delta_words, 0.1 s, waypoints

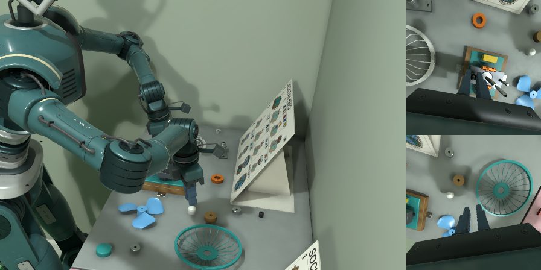R 29 770 1111, 16 99 6, 38 0 -93, 15. L -40 797 1390, 31 95 -5, -14 0 -99, 13. Base. Camera 882, 4 46 89, 100 -8 0

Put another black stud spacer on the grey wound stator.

R right 0 L down 8 tipaway 0 close 13 B501500500
